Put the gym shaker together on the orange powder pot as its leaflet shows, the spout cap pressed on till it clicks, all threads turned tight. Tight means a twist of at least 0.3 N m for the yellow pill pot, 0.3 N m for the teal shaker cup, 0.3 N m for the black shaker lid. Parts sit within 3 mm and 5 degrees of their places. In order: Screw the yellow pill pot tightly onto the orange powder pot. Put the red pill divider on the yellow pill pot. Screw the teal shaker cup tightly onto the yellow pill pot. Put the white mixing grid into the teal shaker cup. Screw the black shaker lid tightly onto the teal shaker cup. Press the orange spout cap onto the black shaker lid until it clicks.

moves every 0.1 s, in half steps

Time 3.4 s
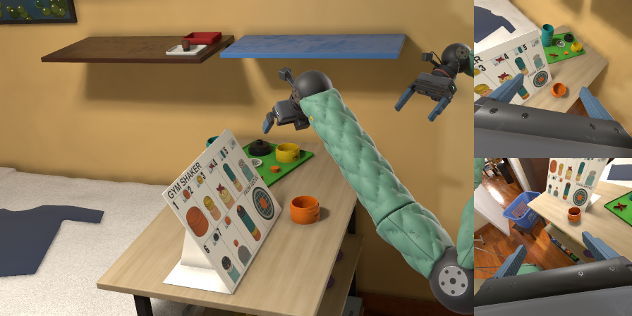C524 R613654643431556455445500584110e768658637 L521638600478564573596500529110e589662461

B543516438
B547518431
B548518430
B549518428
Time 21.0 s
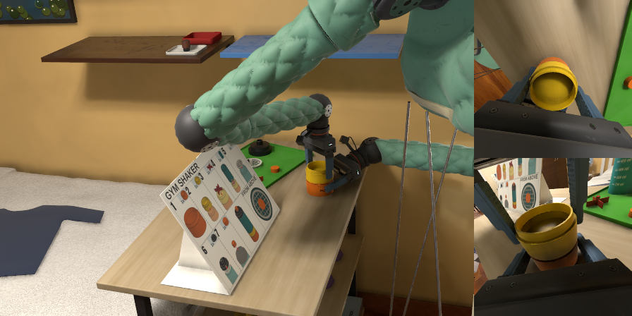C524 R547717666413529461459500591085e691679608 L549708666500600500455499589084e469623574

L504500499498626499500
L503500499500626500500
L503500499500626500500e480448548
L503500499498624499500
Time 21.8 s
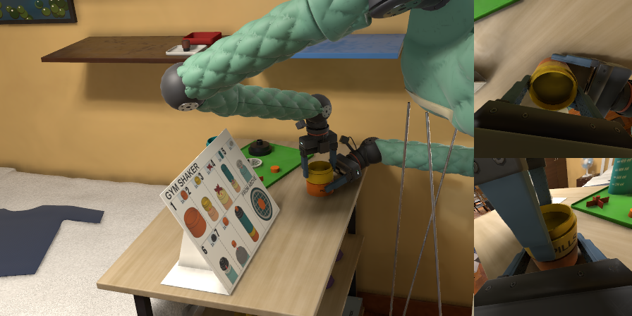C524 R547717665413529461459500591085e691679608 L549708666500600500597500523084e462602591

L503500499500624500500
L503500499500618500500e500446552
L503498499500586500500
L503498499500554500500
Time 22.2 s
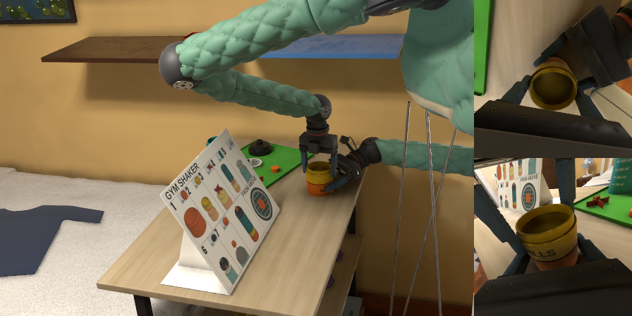C524 R547717665413529461459500591085e691679608 L549708666500600500586500448084e462592600

L503498499500532500500
L503498499500528500500
L503498499500528500500
L503498499500528500500
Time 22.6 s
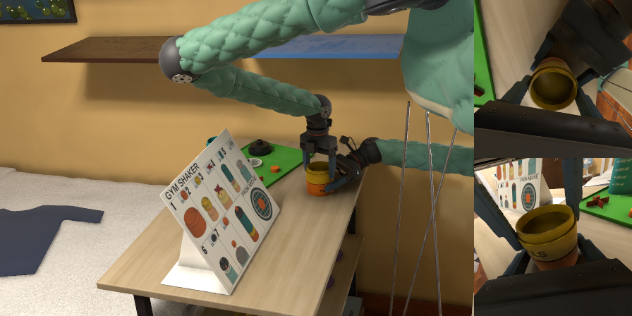C524 R547717665413529461459500591085e691679607 L549708666500600500572500430084e462589602

L503498499500528500500e505476529
L504498499500528500500e513442563
L504498499500524500513e522412589
L503498499500514500500e520434567
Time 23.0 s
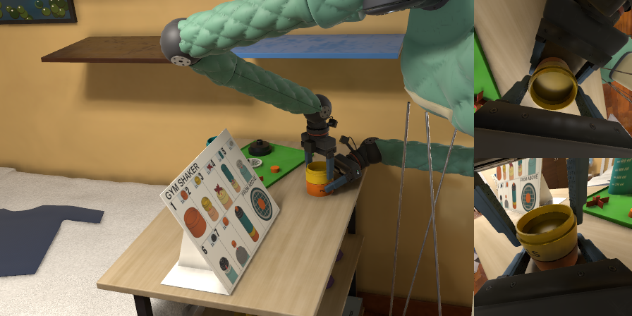C524 R547717665413529461459500591085e691679607 L549708666500600500557500418084e464578613

hold
hold
L503496499500490500500
L502496501500450500500
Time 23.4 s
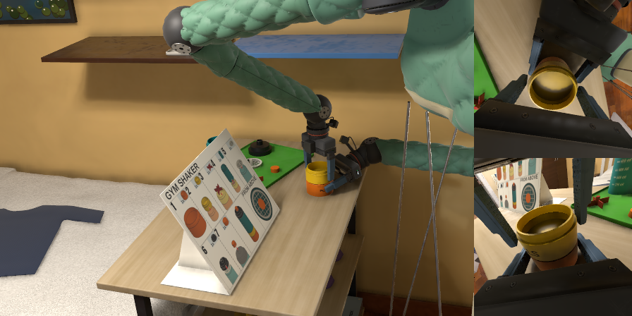C524 R547717666413529461459500591085e691679607 L549708666500600500557500418097e464575616

L503496499500406500500
L501496498499384502500
L503496499499384502500
L502498501502380501500
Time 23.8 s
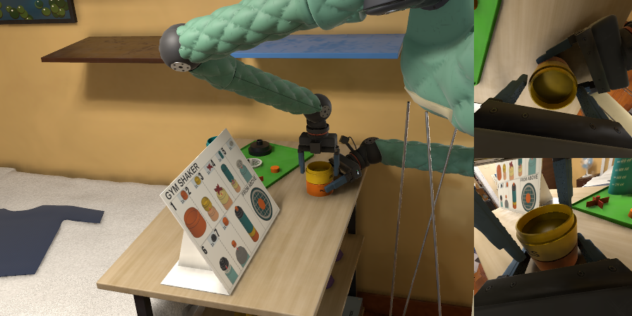C524 R547717666413529461459500591085e691679607 L549708666500600499597500478097e462585606

L504498499502382501500
L503498499500380500500e501552458
L504498499500382500500
L503500499499382502500
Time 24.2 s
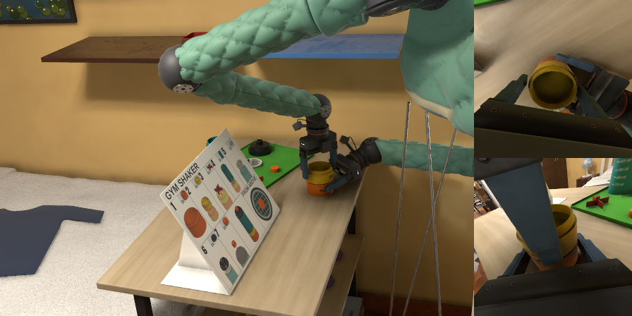C524 R547717666413529461459500591085e691679607 L549708666501600500582500557097e461595596

L503500499499380502500
L502498501502382501500
L503498499502380501500e510546463
L503498499500382500500
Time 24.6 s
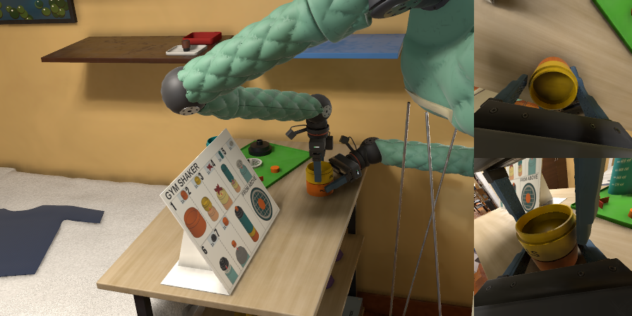C524 R547717666413529461459500591085e691679607 L549708666500600500510500600097e463606587

L502498501500382500500
L503500499499382502500
L503498499499380502500
L504496499500382500500e520544469
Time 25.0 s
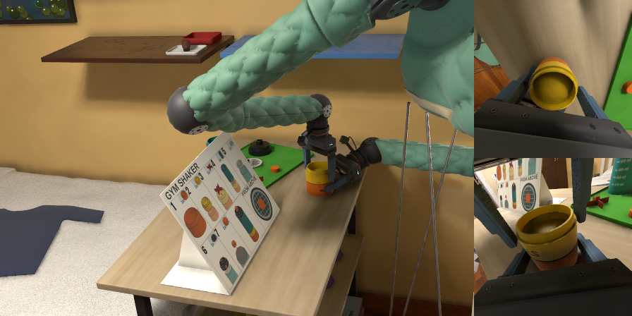C524 R547717666413529461459500591085e691679607 L549708666500600500432500573097e466617579

L503498499502382501500
L502498501502380501500
L503500499500394500460
L503498499500432500460
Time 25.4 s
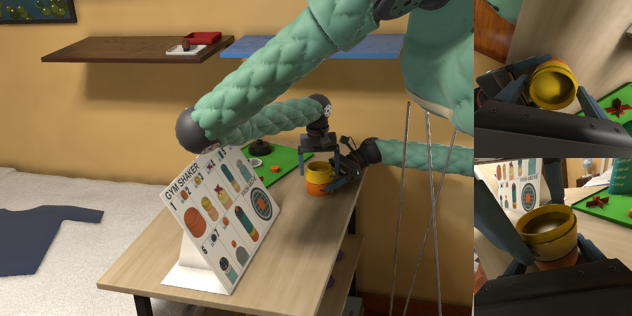C524 R547717666413529461459500591085e691679608 L549708666500600500400500500097e471626571

L503498499499476502460
L502498501499496502460
L502498501500510500490
L502498501500550500490e486474523
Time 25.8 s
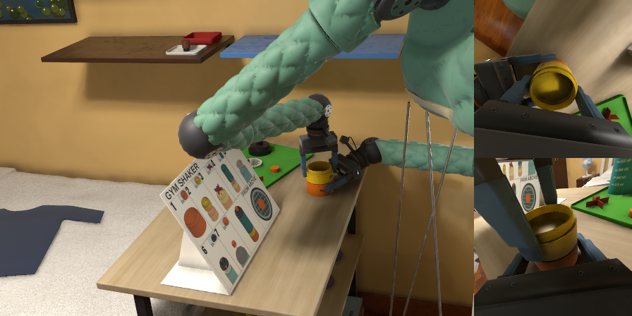C524 R547717666413529461459500591085e691679608 L549708666501600500400501491085e472627570

L502498501500590500490
L504498501500612500500
L504498499502614501500e478454541
L504498499500616500500
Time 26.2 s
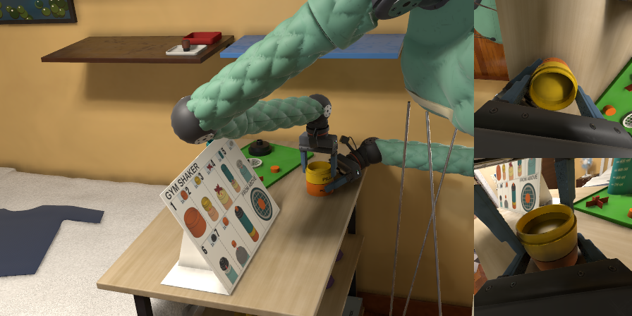C524 R547717666412529461460500591085e691679607 L549708666500600500418500557085e467619577

L504498499500616500500
L504498499500614500500
L504498499500614500500e486452544
L505498497500614500500
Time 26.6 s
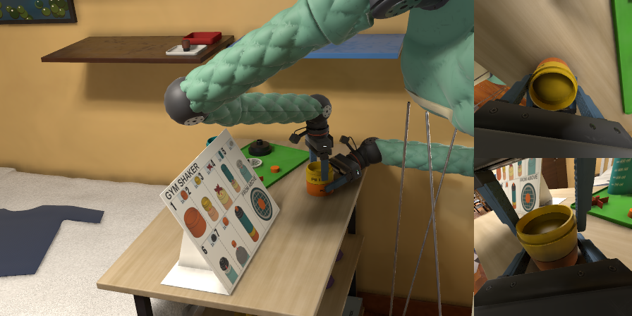C524 R547717666412529461460500591085e691679607 L549708666500600500485500599085e464609585

L505498497500614500500
L505498497500616500500e492452544
L505498497500614500500
L503498497500614500500
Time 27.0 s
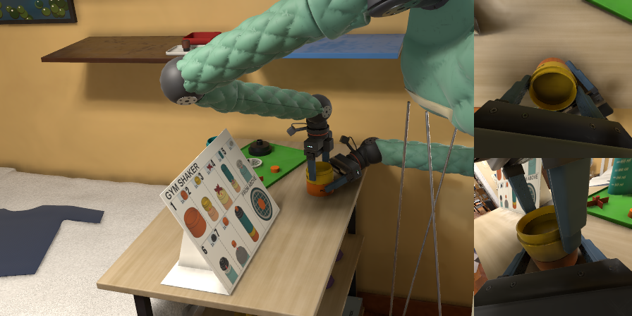C524 R547717666413529461459500591085e691679607 L549708667500600500562500579085e462599594

L503498497500610500500
L503498497500594500500e500458540
L503498497500578500500
L503498497500568500500
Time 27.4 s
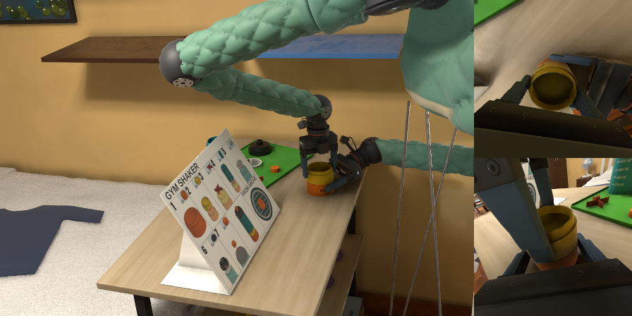C524 R547717665413529461459500591085e691679607 L549708667500600500598500522085e462591601

L503498497500564500500
L503498497500566500500
L501498496500564500500
L501498496500548500500
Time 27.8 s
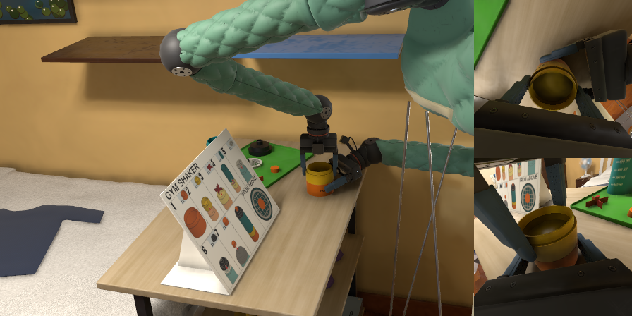C524 R547717665412529462460500592085e691679607 L549708667500600500598500478085e462585606

R503498499500500500500 L503498499500488500500
hold
hold
hold
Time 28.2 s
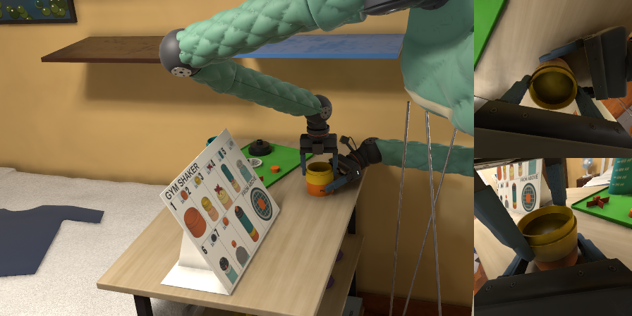C524 R547717665413529461459500591085e691679607 L549708666500600500598500482085e462586605

hold
L503496503500506500500
L501496503500512500513
L502496501500512500500
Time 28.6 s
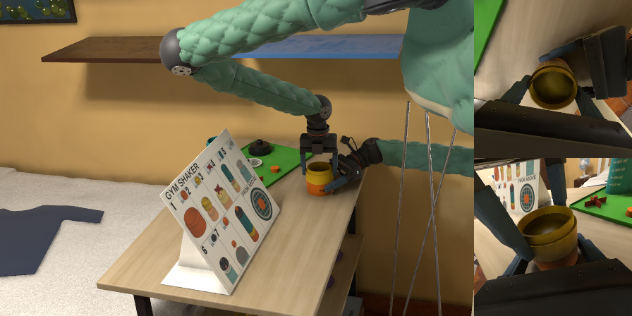C524 R547717666412529463462500592085e692679606 L549708666500600500597500477085e462585606

hold
hold
L503494499
L503476499502492501500
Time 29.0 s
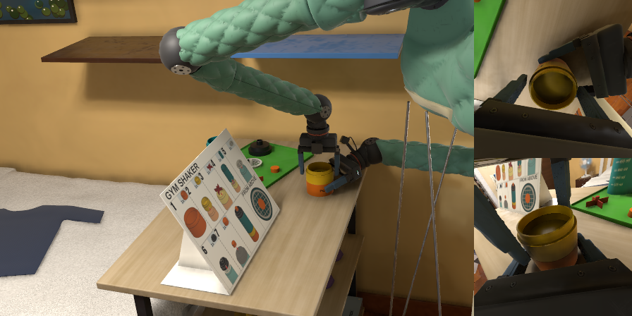C524 R547717665412529462460500592085e692679607 L549708667500600500597500476098e462585606

L500456500501482503460
L488432505505480504460
L469424511512482508460
L429436524526470517465
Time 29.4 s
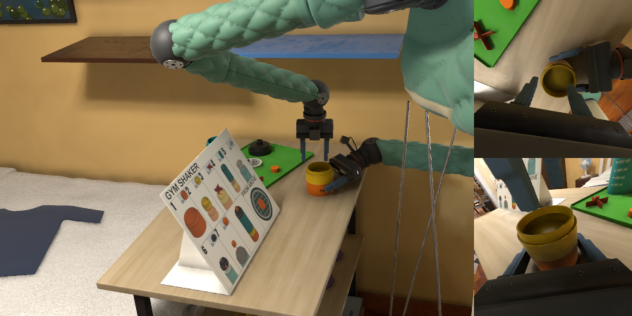C524 R547717665412529462460500592085e691679606 L544694668496600507599505490058e458580602

L399464535538456520500
L378486541548448522500
L370500545554448521500
R502498501 L377518543557452518500
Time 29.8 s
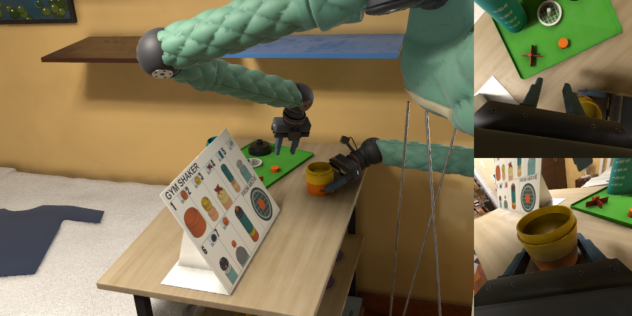C524 R547717665412529462460500592085e692679606 L519692677475591534594515529041e452581587

L382534540558454514500
L399540533556460509500e507562446
L416540528551468506500
L448536519537480503500
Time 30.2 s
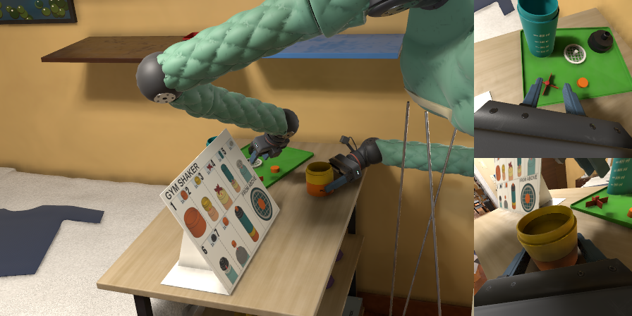C524 R547717666412529462460500592085e692679607 L500700685459573555583504556041e452592574

L472532508524488503500
L491520503
L498508499504498501500
hold
hold
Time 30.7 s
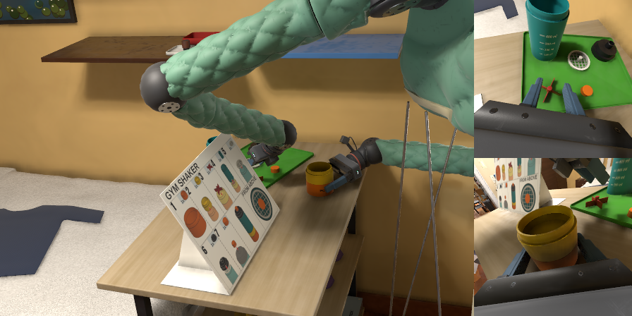C524 R547717666412529462460500592085e691679607 L497704685456568559580500560041e454597572

hold
hold
L503498497
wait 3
L501508503
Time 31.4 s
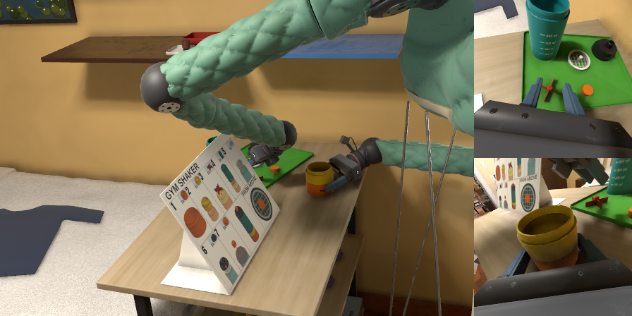C524 R547717666412529462460500592085e691679607 L497704685456568559580500559041e454597572

L499522504502498501500
L496534507
L496538507500500500500
L496534507
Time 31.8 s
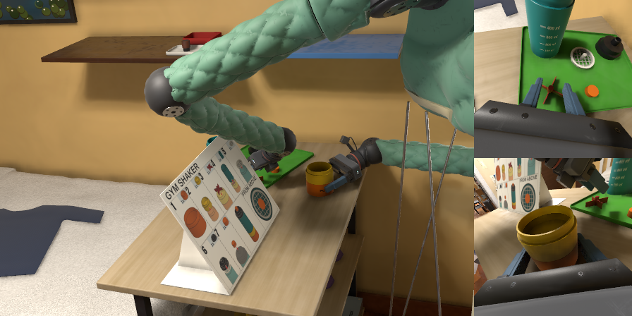C524 R547717666412529462460500592085e691679607 L496711686456568559580500560041e456601573

L496526505
L499514502
hold
L503496499
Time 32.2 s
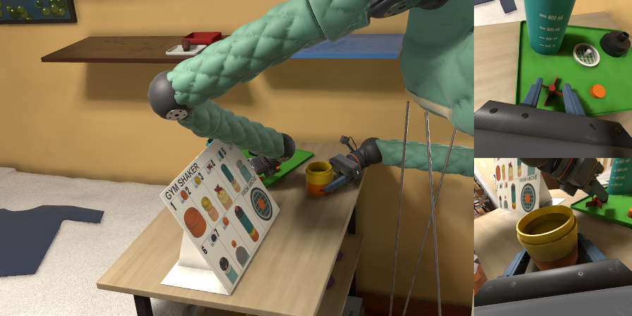C524 R547717666412529462460500592085e692679607 L495715687456568559580500560041e457603574

L503496499500500500460
hold
hold
hold
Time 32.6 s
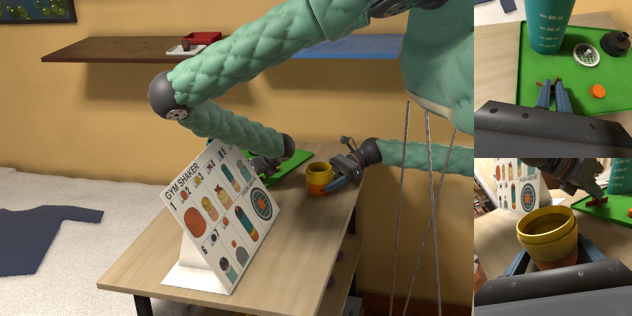C524 R547717666412529462460500592085e691679607 L495715687456568559580500560011e457603574

hold
hold
L503476499e496486507
L507454498
L526432491500502500500
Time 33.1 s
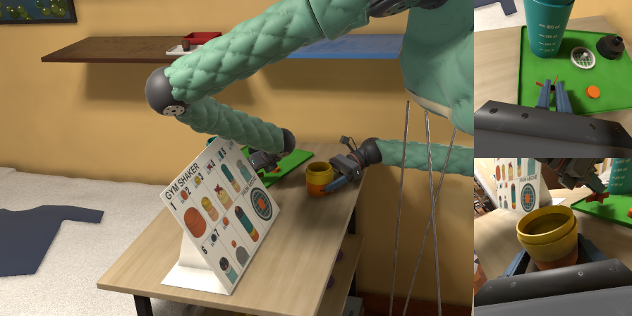C524 R547717666412529462460500592085e691679607 L496709687456568559580500560011e456600574

L550424482
L576420474500504500500
L592422468499506502500
L602428463499508502500e500494513
